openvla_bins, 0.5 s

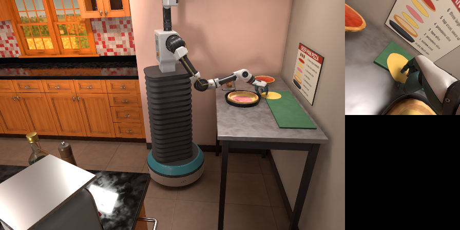R 673 -154 1785, 33 85 41, 93 -22 -29, 17, tips 15 25 124, 15 70 126, 6 43 74, -10 41 66, -21 39 59. Base. Camera 740, -5 -89 -46

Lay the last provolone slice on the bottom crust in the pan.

132 127 127 128 128 128 5 128 134 128 129 120 127 128 128 128 128 128 128 128 128 128 128 128 128
